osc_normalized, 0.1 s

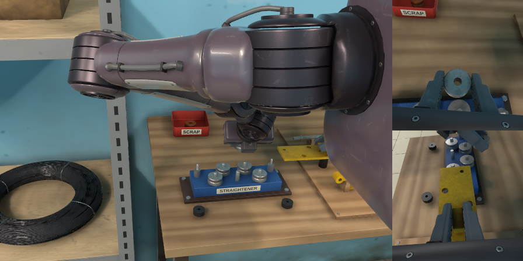R 447 -82 122, 5 82 -57, 100 -6 0, 14. L 519 99 103, 70 -13 -70, -18 -98 0, 35. Base. Camera -343 430 656, 84 -21 -50, -22 -98 3

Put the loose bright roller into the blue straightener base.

[0.000, 0.000, 0.000, 0.000, 0.000, 0.000, 1.00, -0.105, 0.044, -0.013, 0.002, 0.001, 0.017, 0.54, 0.000, 0.000, 0.000]
